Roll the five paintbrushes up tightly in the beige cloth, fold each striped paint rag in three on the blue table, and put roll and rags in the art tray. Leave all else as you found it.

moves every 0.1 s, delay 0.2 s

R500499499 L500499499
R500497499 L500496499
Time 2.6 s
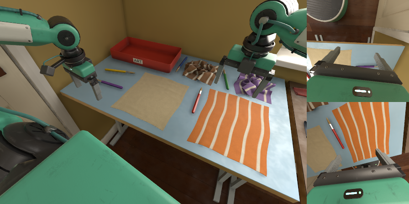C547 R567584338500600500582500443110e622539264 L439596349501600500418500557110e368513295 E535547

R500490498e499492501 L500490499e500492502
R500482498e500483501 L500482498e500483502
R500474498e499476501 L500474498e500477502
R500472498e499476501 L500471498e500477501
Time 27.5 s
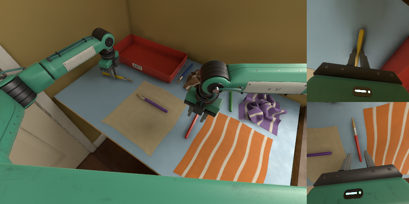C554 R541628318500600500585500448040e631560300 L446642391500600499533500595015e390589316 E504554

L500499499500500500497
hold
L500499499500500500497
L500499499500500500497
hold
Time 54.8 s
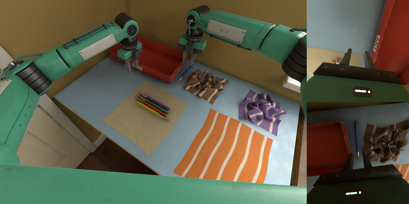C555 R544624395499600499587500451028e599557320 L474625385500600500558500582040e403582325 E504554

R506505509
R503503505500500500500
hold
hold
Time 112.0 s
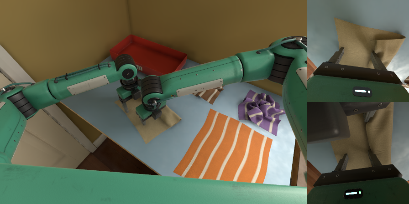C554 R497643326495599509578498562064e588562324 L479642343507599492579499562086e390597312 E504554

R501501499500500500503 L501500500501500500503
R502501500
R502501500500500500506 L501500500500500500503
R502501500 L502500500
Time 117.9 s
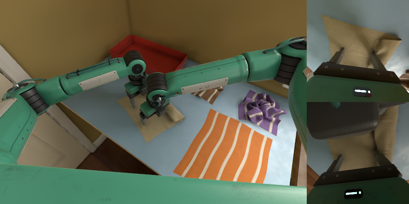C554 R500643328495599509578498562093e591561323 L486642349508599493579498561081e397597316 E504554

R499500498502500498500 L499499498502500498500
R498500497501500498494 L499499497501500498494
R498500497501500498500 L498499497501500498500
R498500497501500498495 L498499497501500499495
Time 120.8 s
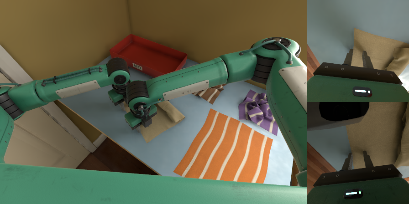C554 R489643315500600500579500562031e577564325 L470642341500600500579500562030e383594309 E504554

hold
hold
R501500499 L501498499
R501499499 L502496500
R502499500 L503496501
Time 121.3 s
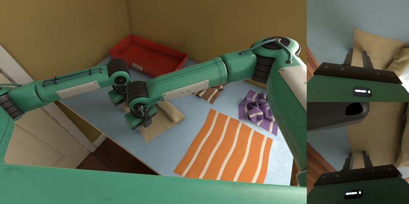C554 R489643315500600500579500562031e577563326 L470642341500600500579500562030e383594309 E504554

R503499501 L503498501
R503500501 L503501501
R502501500 L502503500
R501501499
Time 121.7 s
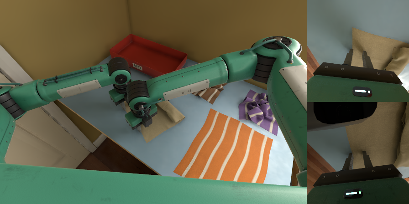C554 R490643315500600500579500562031e578563325 L471642341500600500579500562030e384594310 E504554

R501501499500500500494 L500500499500500500495
L501500500
R502501500 L502500500500500500494
R503501501 L502500501500500500494
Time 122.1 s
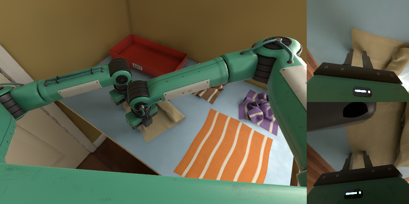C554 R490643315500600500579500562031e578563326 L471642341500600500579500562025e384594310 E504554

R504501502 L502500501500500500494
R504501502 L503500501500500500494
R504501501500500500494 L503500501500500500494
R504501501 L503500501500500500496
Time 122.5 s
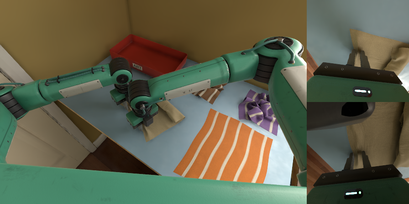C554 R491643316500600500579501562025e579563325 L472642342500600500579500562013e385594310 E504554

R503501501500500500494 L503500501500500500497
R503501501 L503500501
R503501501501500499496 L503500501500500500497
R504501501 L503500501
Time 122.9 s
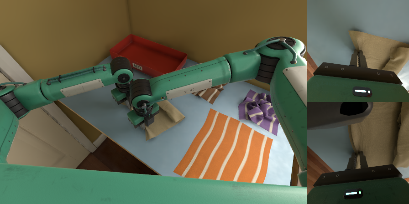C554 R491643316499600499579501562013e580563325 L473642343500600500579500562005e386595311 E504554

R503501501500500500497 L503500501
hold
R502501500500500500497
L501500500501500500504
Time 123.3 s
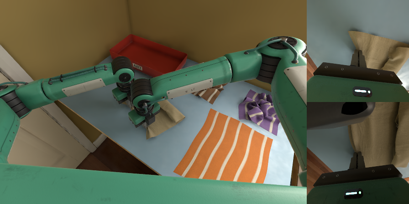C554 R492643317500600500579501562003e581563325 L473642343500600499579500562002e386595311 E504554

R501501499
R501501499500500500504
hold
hold
hold
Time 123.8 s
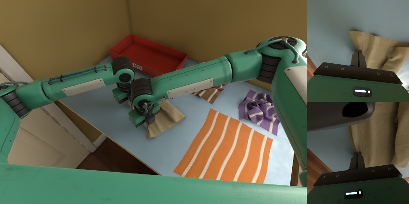C554 R492643317499600500579501562002e581563325 L473642344500600500579500561002e386595311 E504554

hold
R502497499 L501496499
R502492500 L501491500
R503488501 L502487501
R503486501 L503485501
R504484501 L504485501
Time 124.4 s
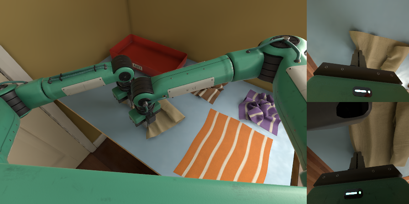C554 R493641317500600500579500562002e581562325 L474640344500600500579500562002e387594312 E504554

R505483503 L505484502
R506483504 L506483503
R507483504500500499500 L507482505
R509482505 L509483505
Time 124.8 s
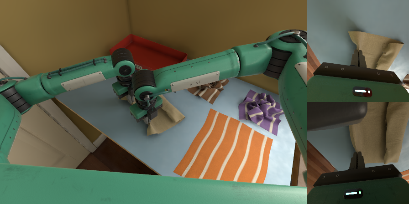C554 R494635319500600500579500562002e584558325 L475634345500600500579500562002e388592314 E504554

R510482506 L509483506
R511483507 L511483507
R512483508 L512483508e513483513
R514484509500500501500 L513484509499500501500e513477515
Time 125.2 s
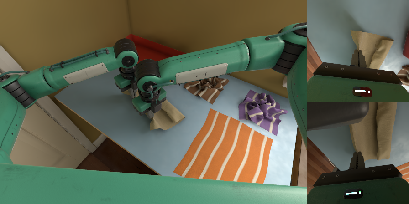C554 R498628321500600500579500562002e587554324 L478627347500600500579500562002e391589317 E504554

R515485510499500502500 L514484510e515480514
R516487511 L516487510499500502500e519487513
R516488512499500502500 L516488511499500502500e520485513
R517490512498500502500 L517490512499500502500e520481513
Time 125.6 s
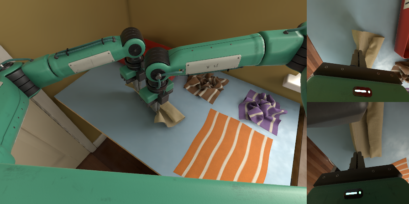C554 R503622325499600499579502562002e594551322 L484621351499600499579501561002e396582322 E504554

R518492513498500502500 L517491513499500502500e522484512
R518495513499500502500 L518495512499500502500e524491510
R518497513499500502500 L517498512499500502500
R518500513498500502500 L517499513499500502500
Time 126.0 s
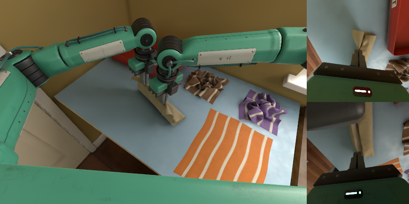C554 R510618331496600497579505562002e602549319 L491617357496600497579505561002e405575328 E504554

R517502513498500502500 L517501513498500502500
R516504512498500503500 L517503512498500502500
R516505512 L515505511499500502500
R514507510499500502500 L514507510499500503500
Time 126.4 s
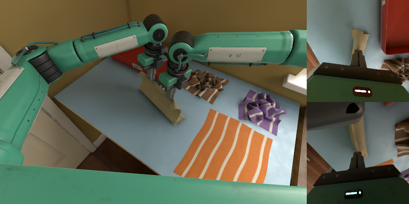C554 R518619337493600494578509562002e609551315 L498618363493600494579509561002e415574331 E504554

R513509509499500502500 L512508509
R511510508498500502500 L511509508499500502500
R510510508498500502500 L510510507499500502500
R507511506499500502500 L508511505499500502500
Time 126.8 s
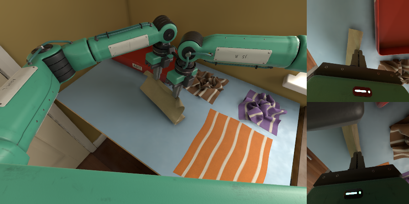C554 R524622341490599492578513561002e614554313 L503621367489599492578513561002e424574332 E504554

R507511505 L507511504499500501500
R505510503499500501500 L505510503499500501500
R504509502499500501500 L504508502499500501500
R502506501e500502500 L501505501
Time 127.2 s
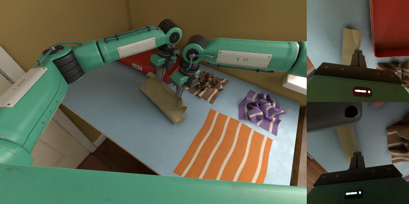C554 R527627344487599490578516561002e616557311 L507626370487599490578516561002e430575333 E504554

hold
hold
hold
hold
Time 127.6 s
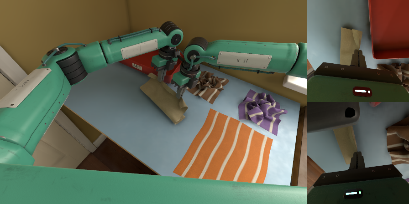C554 R528629345486599489577517561002e617558310 L508628370486598489578517561002e432576333 E504554

hold
R499499499
R498499499 L499499499
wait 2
L499499499
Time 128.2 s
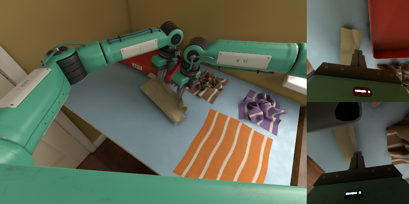C554 R528629345487599489577517561002e617558311 L508628370486598489578517561002e432576333 E504554

hold
R500500500 L500500500
R502502501 L501502501
R503504502 L503504502
R504506502501500499500 L504506502501500499500
R503508502 L504507502
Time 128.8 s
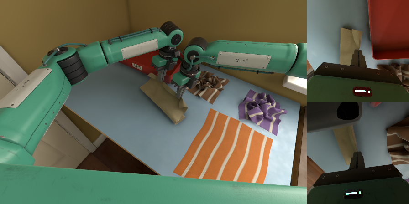C554 R528630345487599489577517561002e617558311 L508629371486598489578517561002e433576333 E504554

R503509502502500498500 L503509502502500498500
R503509502502500498500 L502510502502500497500
R502510501502500497500 L501510501502500497500
R501510500502500497500 L501510500502500497500
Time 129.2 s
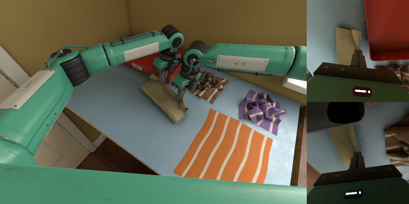C554 R530634346489599491578514561002e617560311 L510632372488599491578515561002e434578332 E504554

R500511500503500497500 L501510499503500497500
R499510499503500497500 L499510499503500496500
R498509498503500497500 L498509498503500497500e492504498
R497507498502500497500 L497508498502500497500
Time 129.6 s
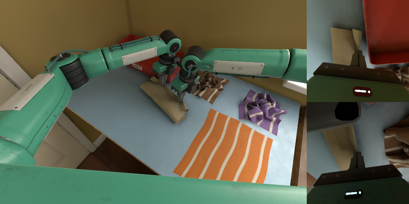C554 R530639347493600495578508562002e615561312 L510637372493600495579508561002e431581331 E504554

R498507498502500497500 L498506497502500497500
R498505498 L498505497
hold
hold
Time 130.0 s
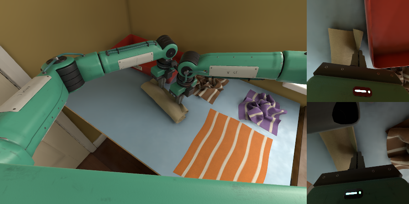C554 R530642346497600497578504562002e613562313 L510641372497600498579504562002e429583331 E504554

R500499499
hold
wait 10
R500499499501500499510 L500500499501500499510
R500499499502500498512 L500500499501500498512
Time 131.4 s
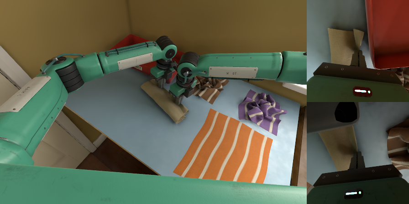C554 R529642346497600497578504562002e613562313 L509641372497600498579504562002e428583331 E504554

R499499499502500498500 L499500499502500498500
R499499499501500498500 L499500499502500498500
R500500499 L501501498
L503501495
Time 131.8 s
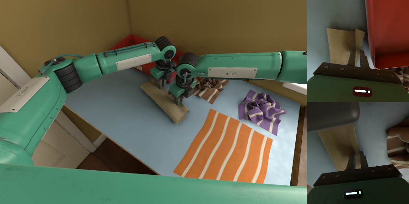C554 R529642346499600500579501562014e612561313 L509641372499600500579500562014e426584330 E504554

R502500498 L507500491
R504500497 L510499489
R507500498 L513499490
R509499500 L513499493
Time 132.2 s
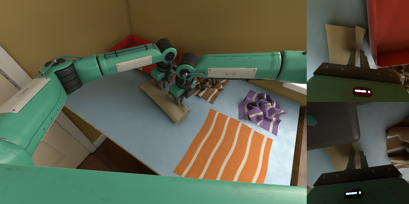C554 R530642346500600499579501562014e612561313 L511642370500600500579500562014e427584330 E504554

R509499502 L511499498
R507499503 L509499502
R506499503 L508499503
R507499503 L507499503
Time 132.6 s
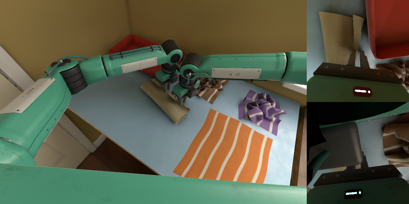C554 R533643346500600499579501562014e615561312 L516642368500600500579500562014e430585330 E504554

R508499504 L508499503
R509499505 L510499504
R510499506 L510499506
R509497505 L509497505
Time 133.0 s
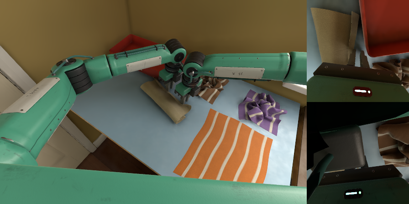C554 R537643349500600499579501562014e617561310 L521642370500600500579500562014e436585331 E504554

R505489503 L505488503
R501479500 L500479500
R498474498 L498474498
R498475498 L498475498
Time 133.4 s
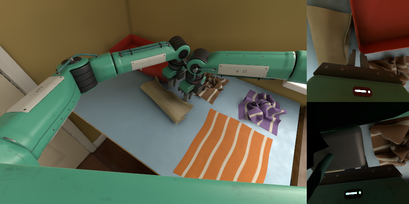C554 R540639350500600499579501562014e619559309 L523638371500600500579500562014e439582331 E504554

R499484499 L499484499
hold
R499499499
Re498497502
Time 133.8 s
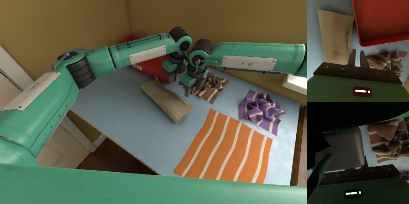C554 R540632350500600500579500562014e620556309 L523631371500600500579500562014e438580332 E504554

hold
hold
R489498496502500501516 L489498494498500499516e489499500
R478498492504500502532 L480497490497500498532
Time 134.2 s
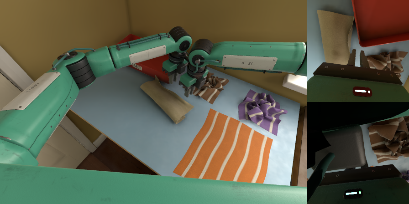C554 R539632350500600499579501562014e619555309 L523631371500600500579500562014e438579332 E504554

R472498490504500503500 L474496488496500497500
R472498490504500503522 L474496488496500496517
R474498490504500503500 L475496488496500497500
R474498490503500503513 L476497488496500497513
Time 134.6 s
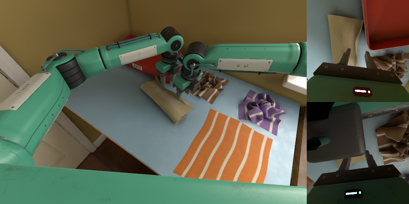C554 R531632347496600504579500562057e617555311 L515630368503600496579500562057e431580332 E504554

R478500489502500502500 L480500487
R482503488501500500513 L482503488499500499513
R485505488 L485505487
R487506488 L486505488
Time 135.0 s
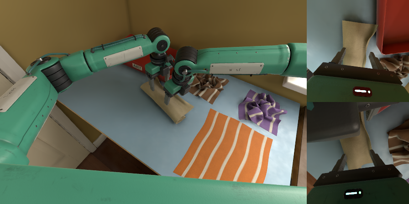C554 R522632343493599508579500562085e612556313 L506630363507599492579500561086e419582329 E504554

R492509492 L491509492
R496513496 L496513497
R499516499 L499516499
R500516499 L500516499
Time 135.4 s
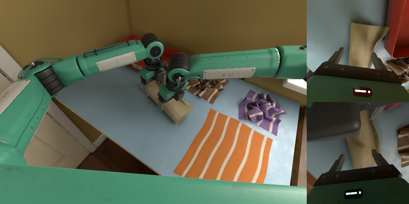C554 R517635340494599508579500562088e608558316 L502633359507599492579500562089e413585327 E504554

R500511499 L500512499
R500506499 L500508499
R500504499 L500506499
R500504499 L500506499
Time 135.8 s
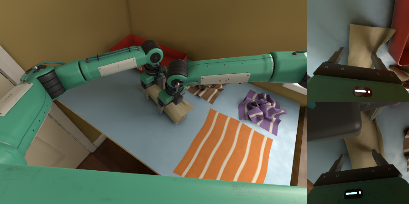C554 R517641339494599508579500562088e607562316 L502639359507599492579500561089e413588326 E504554

R500503500
L499501499
R500499499
hold
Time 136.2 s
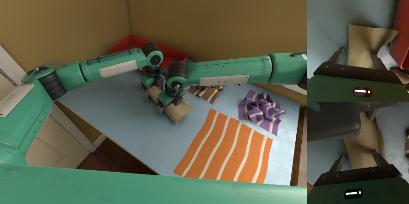C554 R517643340494599508579500562088e607563316 L502642359507599492579500562089e413589326 E504554

hold
hold
R500499499500500500497 L500499499500500500497
hold
R500499499500500500497 L501499499500500500497
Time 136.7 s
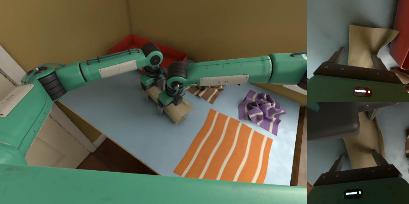C554 R517643340494599508579500562088e607563316 L501642359507599492579500562089e413589326 E504554

hold
R500499500500500500497 L500499499500500500497
hold
R500499499500500500497 L500498500500500500497
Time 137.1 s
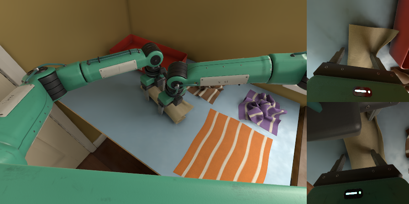C554 R517643339494599508579500562082e607563316 L502642359507599491579500561083e413589326 E504554

R500499499
L500499499500500500497
hold
R500499499501500500497 L499499499501500500497
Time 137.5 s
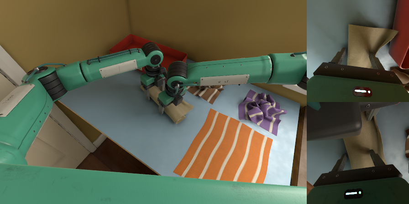C554 R517642340494600508579500562076e607563316 L502641360507599491579500562077e413589326 E504554

L500499499
R500499499500500500497 L500499499500500500497
hold
R500499499500500500497
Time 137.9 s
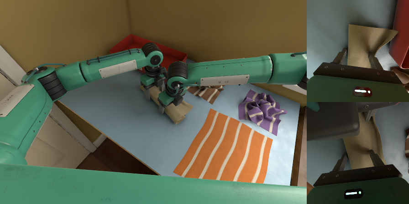C554 R517642340494599508579500562073e607563316 L502642359507599492579500561071e413589326 E504554

hold
R500499499500500500497 L500499499500500500497
hold
L500499499500500500497
